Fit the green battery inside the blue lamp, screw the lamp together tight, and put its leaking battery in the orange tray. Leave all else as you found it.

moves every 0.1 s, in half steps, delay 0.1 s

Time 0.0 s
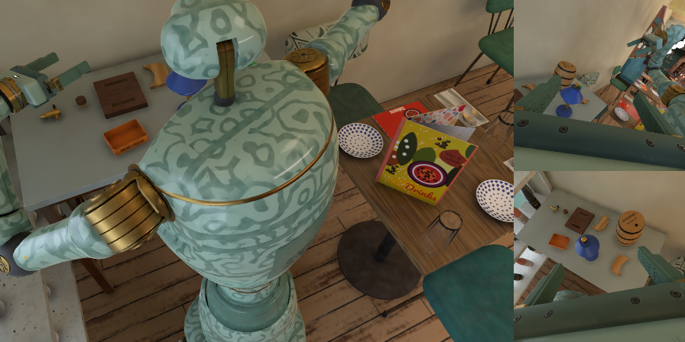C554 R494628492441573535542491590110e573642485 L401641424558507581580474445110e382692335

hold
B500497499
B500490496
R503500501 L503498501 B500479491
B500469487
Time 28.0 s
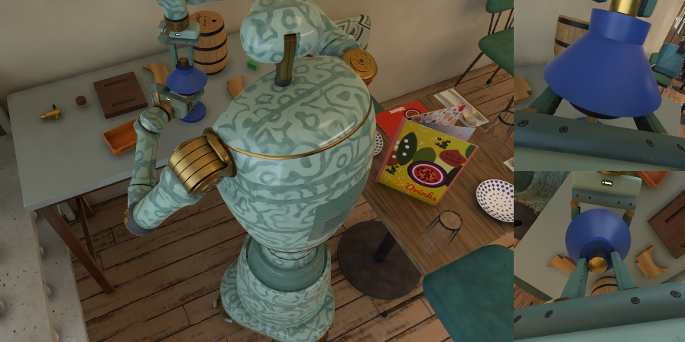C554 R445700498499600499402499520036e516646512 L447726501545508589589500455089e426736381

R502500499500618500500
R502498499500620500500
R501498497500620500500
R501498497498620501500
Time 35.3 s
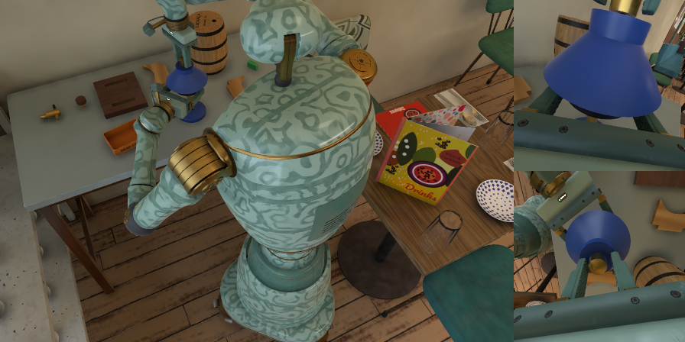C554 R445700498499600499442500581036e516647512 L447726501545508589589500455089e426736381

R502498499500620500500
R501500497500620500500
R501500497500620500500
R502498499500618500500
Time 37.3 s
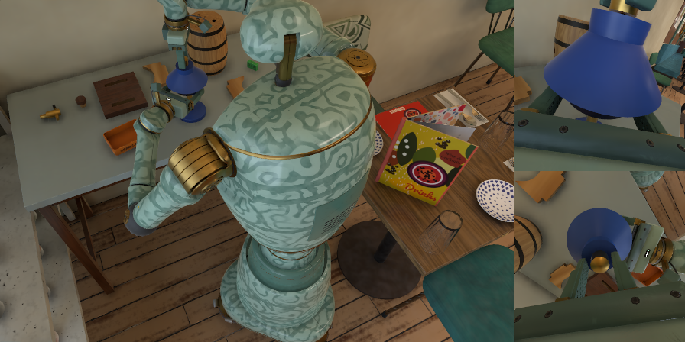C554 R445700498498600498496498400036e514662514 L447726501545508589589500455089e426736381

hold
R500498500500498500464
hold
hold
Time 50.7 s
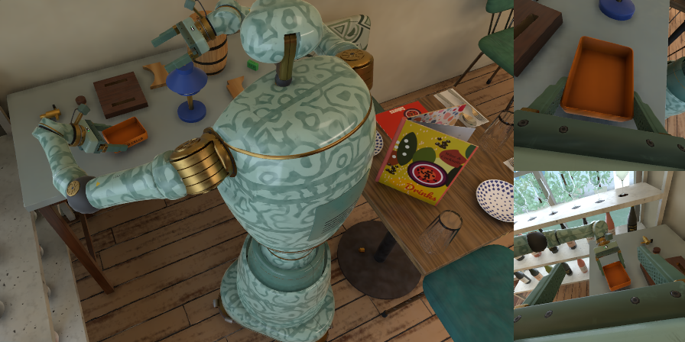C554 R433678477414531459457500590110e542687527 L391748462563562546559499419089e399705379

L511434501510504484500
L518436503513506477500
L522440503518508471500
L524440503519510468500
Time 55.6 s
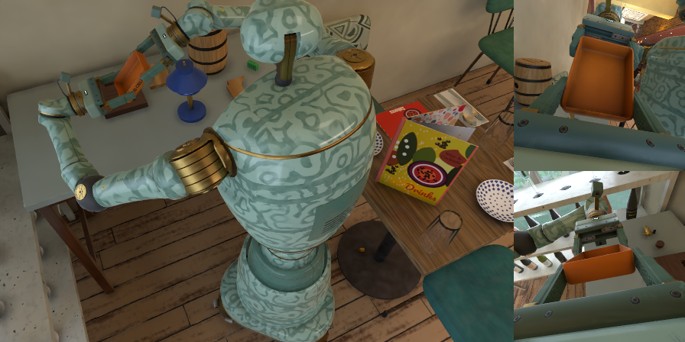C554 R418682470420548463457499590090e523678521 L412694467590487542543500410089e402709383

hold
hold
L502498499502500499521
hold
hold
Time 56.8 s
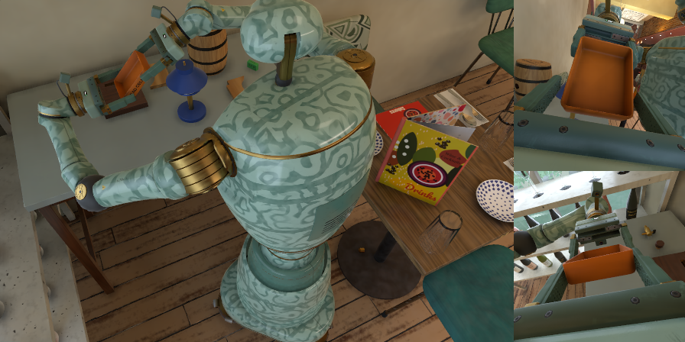C554 R418682470420548463457499590090e524678521 L411694467590486542543501410110e402709384

L464498480
L462488481
L469466483
L482436489
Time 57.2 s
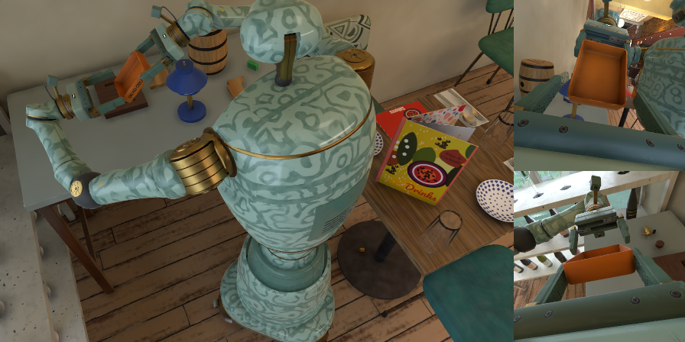C554 R418682470420548463457499590090e524678521 L404693463590486542543501410110e400706384

L494418494497498503500
L505418496496496506500
L514432498492492513500
L520456496485488520500
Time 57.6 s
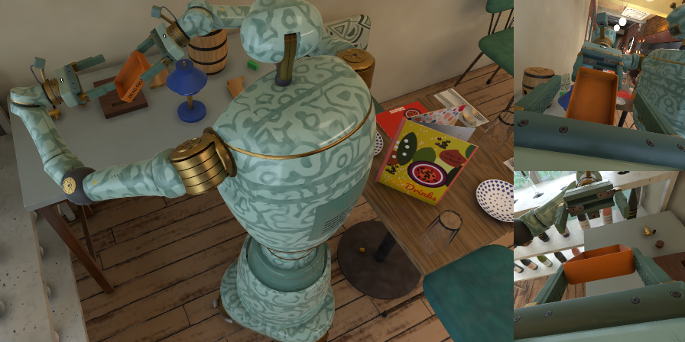C554 R418682470420548463457499590090e524678521 L403678462589490544544500410110e398701383

L523472494483486525500
L525480494482484527500
L525480494482484527500
L525480494480484528500
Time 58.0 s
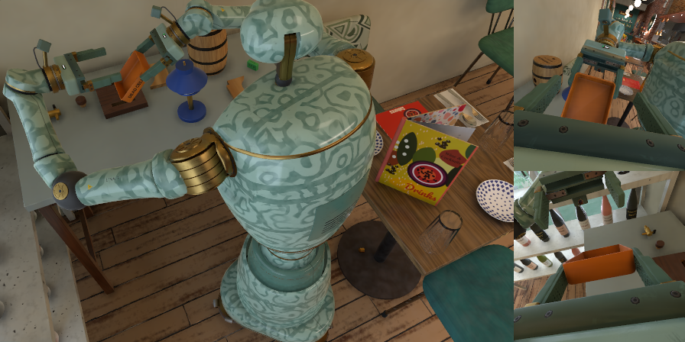C554 R418682470420548463457499590090e524678521 L407672461584512553554498416110e396695376

L523480494480484528500
L523480494480484528500
L523482493482484527500
L523482493482486527500
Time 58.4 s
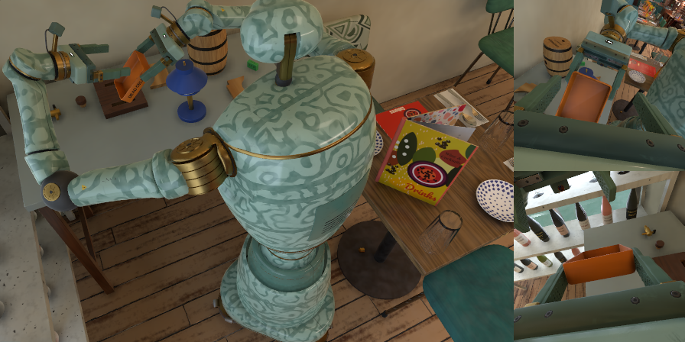C554 R418682470420548463457499590090e524678521 L412668460572536559564498423110e394688371

L518484492484488522500
L513488496489492516500
L508492498495494510500
hold
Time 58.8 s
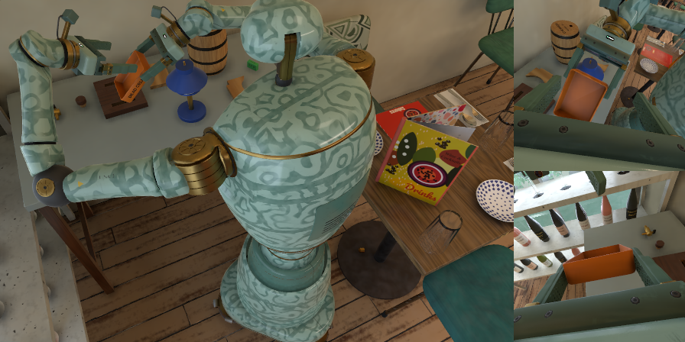C554 R418682470420548463457499590090e524678521 L415665459561552560570500428110e393681370

L501498497500500500500
hold
hold
B499501500
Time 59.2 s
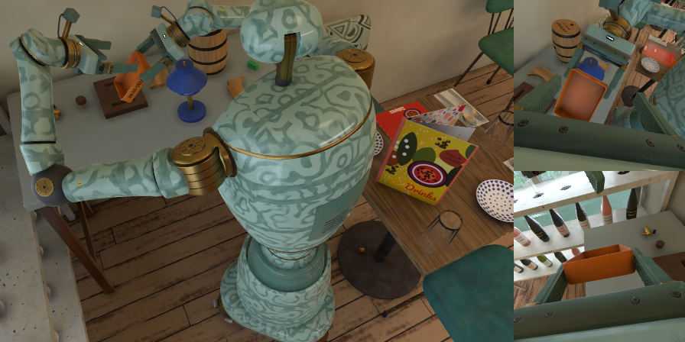C554 R418682470420548463457499590090e524678521 L415665459561552560570500429110e393681370

B494503502
B488506503
L503498495 B481509505
B474513506
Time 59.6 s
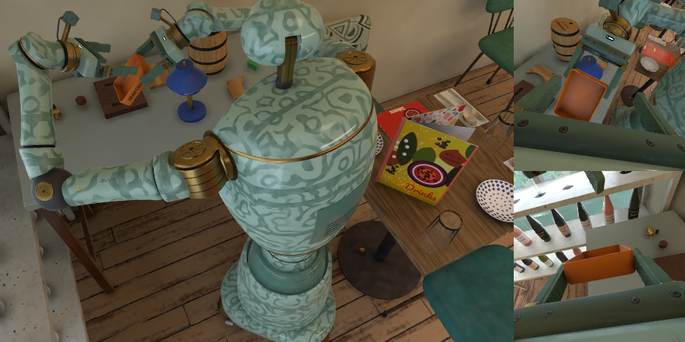C554 R419682466421548462457500590090e524678519 L416665455560552560570500429110e393681367

B468516508
B463518509
B458520511
B454522512
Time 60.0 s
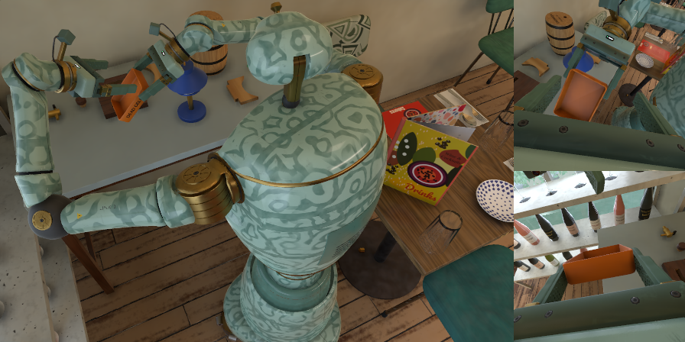C554 R421682448422548460455500589090e524678505 L418665437559552561572500431110e397681350

B451524513
B448526513
B446527514
B445527514
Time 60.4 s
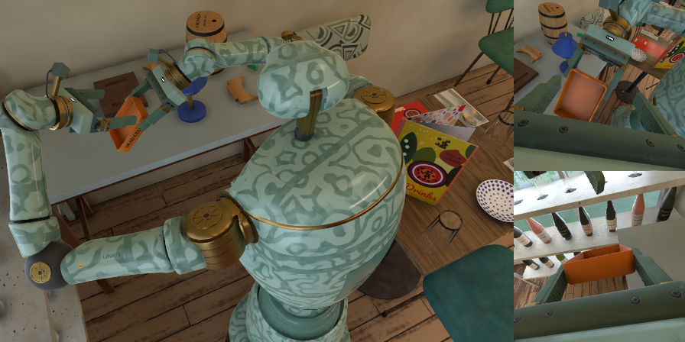C554 R424682422423548457451500587090e526678483 L422665410557552564575500433110e405681323

B445526514
B445527514
B447526514
B449525513
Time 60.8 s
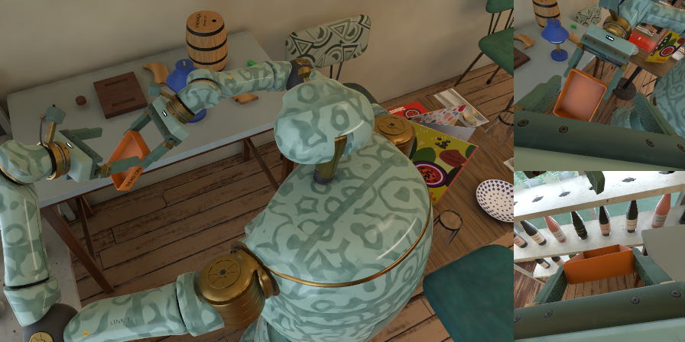C554 R430682393425548454448499585090e529678458 L428665381554552566577500437110e414681294

B452523512
B455522511
B460520510
B465517509
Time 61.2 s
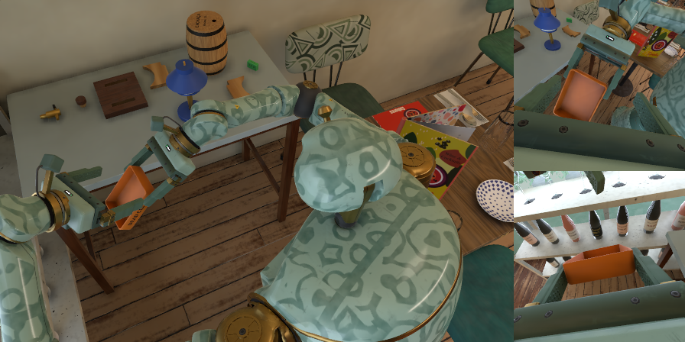C554 R436682368426548452445499583090e532678436 L434665356552552568579500439110e423681267

B471514508
B477511506
B484508504
B490505502
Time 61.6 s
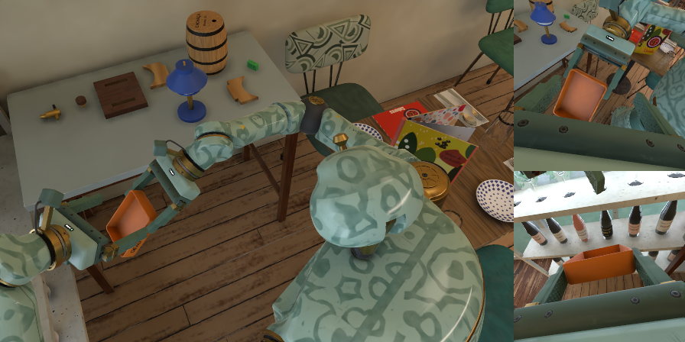C554 R439682353427548450443499582090e535678422 L438665342550552569581500441110e430681251

hold
hold
hold
hold
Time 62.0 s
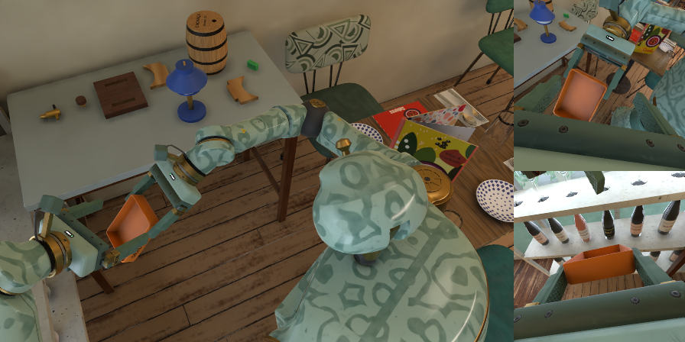C554 R440682352428548450443499582090e535678419 L439665340550552569581500441110e431681248

hold
hold
R503500497497498499500
R505504490493494498500e503502501
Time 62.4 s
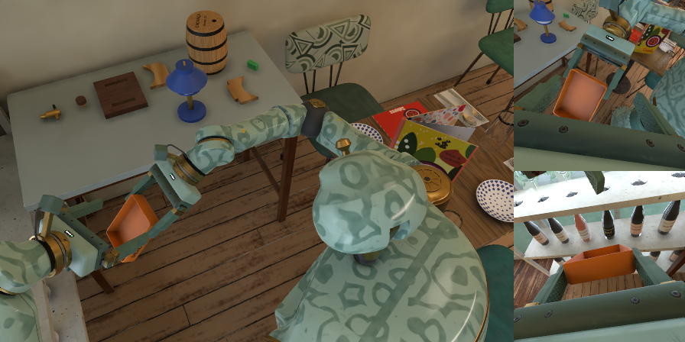C554 R440682351428548450443500582090e535678419 L439665340550552569581500441110e431681248

R508506480487490498500e503502503
R510506473478488497500e506504504
R512504471471486495500e506506504
R510500473465488495500e508508504
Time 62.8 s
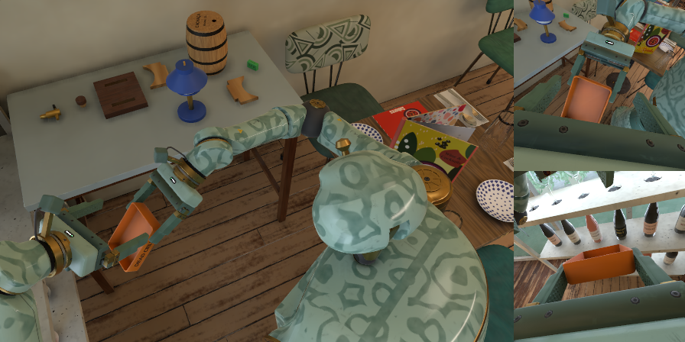C554 R441683347433543439437511577090e536679420 L439665340550552569581500441110e431681248

R506496481461492496500e508510506
R498492492457498497500e511510507
R489492504454506496500e511510507
R480492517456512495500e510510505
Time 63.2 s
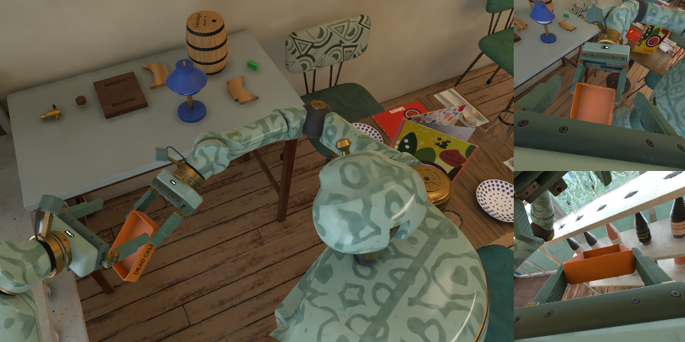C554 R441683344437525427435534568090e537680421 L439665340550552569581500441110e431681248

R476496529460518494500e510510505
R473500538464520493500e508508506
R473504538470520493500e508506506
R476508537477520493500e506504504
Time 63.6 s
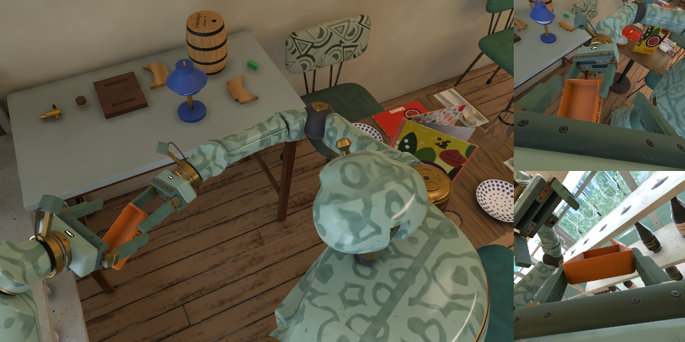C554 R436682351428508431445555563090e539682422 L439665340550552569581500441110e431681248

R482508529484516495500e505502503
R491506518491510497500e503502501
hold
hold
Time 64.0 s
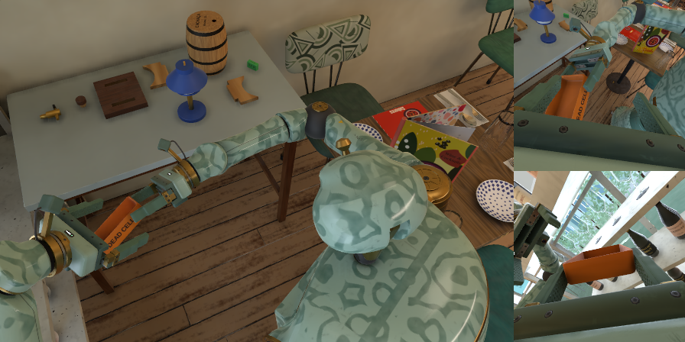C554 R433684356422503437453563562090e540683422 L439665340550552569581500441110e431681248

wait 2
R502500499 L502498499
R500504500
R500508500e499510503 Le497506503
R501512497e497512505 L502498499e494510506
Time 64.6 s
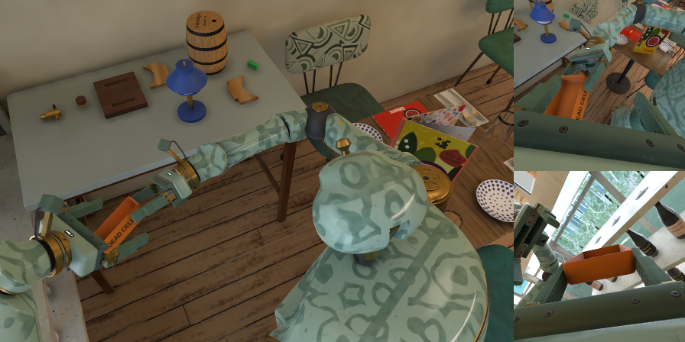C554 R433684356422503437453563562090e540683422 L439665340550552569581500441110e431681248

R502516499e496514508 Le492510509
R500516500e496516508 Le492510509
R500520500e496520508 Le492512509
R500524500e496522508 Le491514511
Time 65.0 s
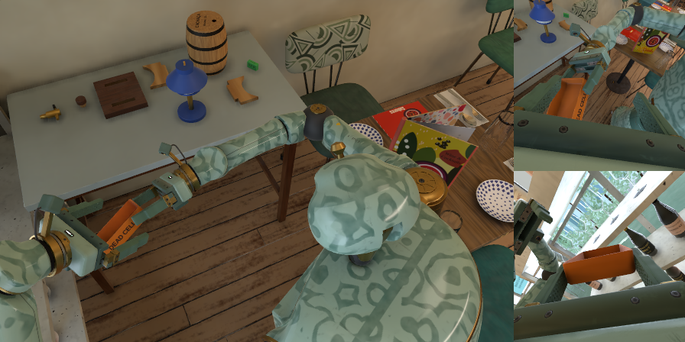C554 R432688356422503437453563562090e540686424 L439665340550552569581500441110e430683250

R502528499e495524510 Le489516512
R502530499e494526513 L502496499e488518514
R500532500e494528513 Le487520517
R500534500e492530513 Le487520517
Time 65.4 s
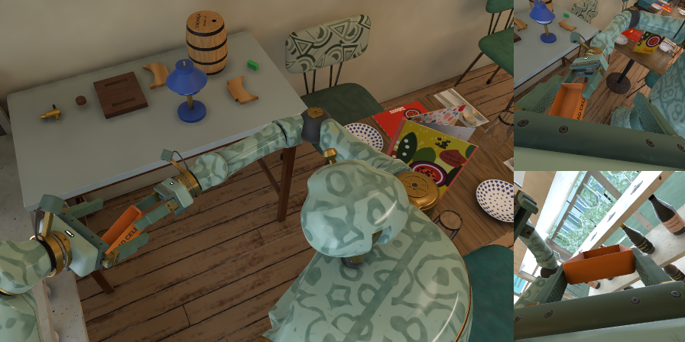C554 R432694356422503438453563562090e538691426 L439665340550552569581500441110e428686252

R502536499e492532513 Le485520518
R502540499e490534516 L503498497e485522520
R500540500e490534516 Le484522522
R500544500e489534516 Le485522524
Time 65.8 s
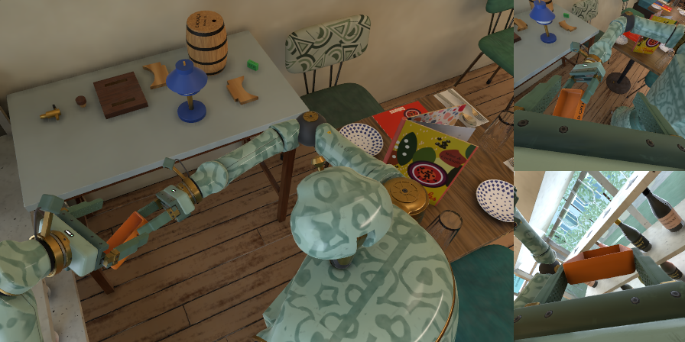C554 R432702356422503437453563562090e537698428 L439665340550552569581500441110e425690256

R502544499e489534516 Le483522525
R502544499e489536516 Le483522525
R502544499e489536516 Le485520524
R502546499e488538514 Le485518524
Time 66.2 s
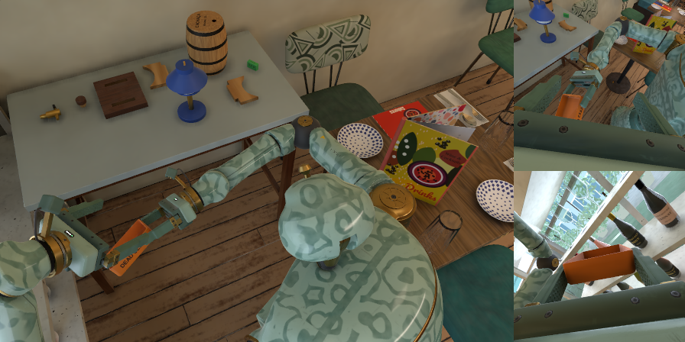C554 R432712356422503437453563562090e534705432 L439665340550552569581500441110e421695261

R502548499e488540514 Le487518523
R500546500e488540514 Le487516523
R502546499e486540515 Le487516523
R502546499e486538515 L504500499e487516525
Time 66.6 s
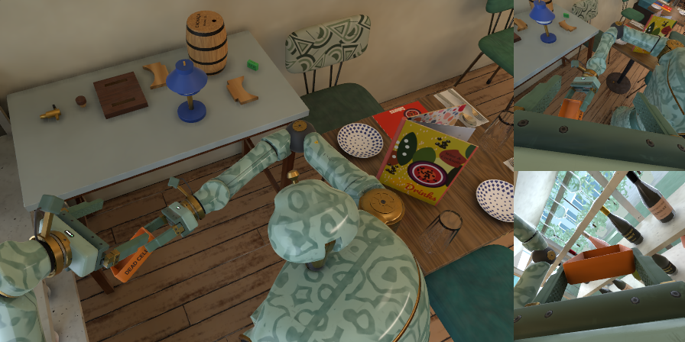C554 R432721356422503437453563562090e532713435 L439665340550553569581500441110e418698266

R502542499e486536515 Le489516525
R499540498e485536513 Le489514523
R501540497e485536513 Le490512522
R502536499e486532515 Le490512522
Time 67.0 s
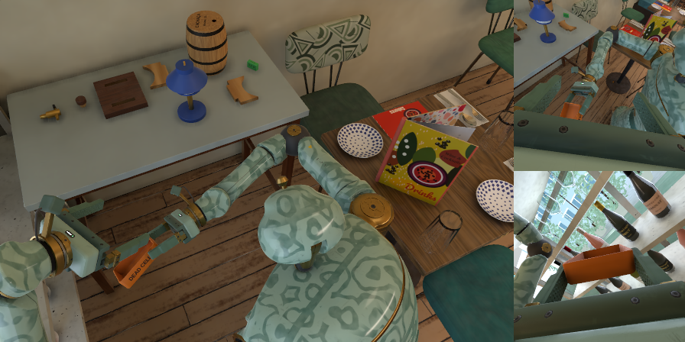C554 R432732356422504437453563562090e529721438 L439665340550553569581500441110e416701271

R502536499e486532515 L502500499e491512524
R502536499e486534515 Le493512523
R502532499e485532513 Le494510521
R502530499e485530513 Le496510520
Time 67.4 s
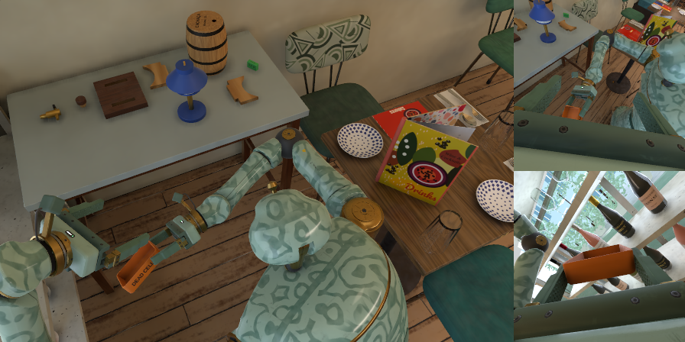C554 R432739356422504437453563562090e526728441 L439665340550553569581500441110e414703276

R502530499e485530513 Le495508518
R501528497e489528510 L502500499e497508516
R501522497e490526508 Le498506513
R503518497e492524507 Le499506509
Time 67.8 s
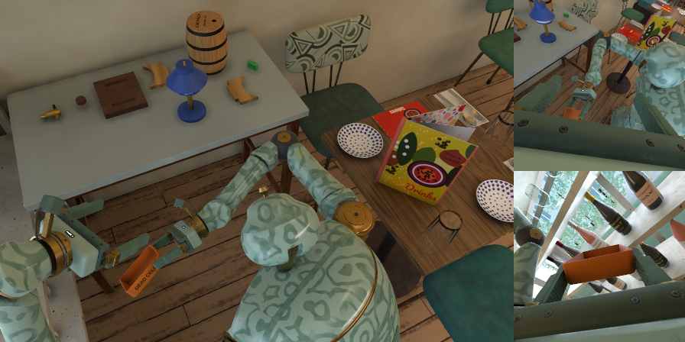C554 R432746356422504437453563562090e523733444 L439665340550553569581500441110e413705280

R502518499e494524506 L500502500e498506507
R500514500e496520506 Le500504506
R502508499e497516503
R504506499e497512503
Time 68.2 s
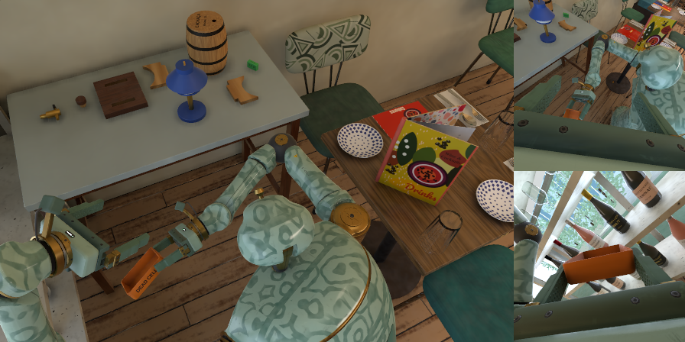C554 R432750356422504437453563562090e522738445 L439665340550552569581500441110e413705281

Re499508503
hold
hold
hold
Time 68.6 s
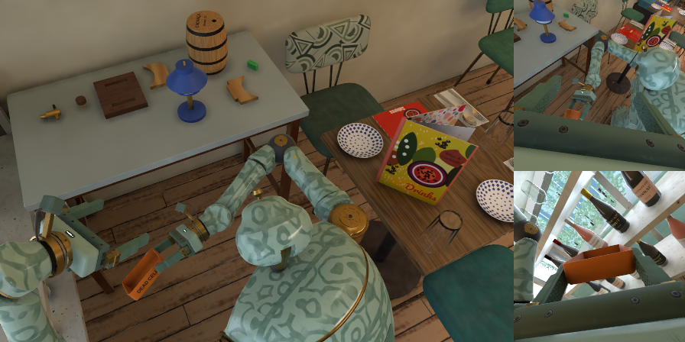C554 R433751356422504437453563562090e521739445 L439665340550552569581500441110e413706282

hold
R503500491496498499500
R506500479489496497500
R509500463479494494500
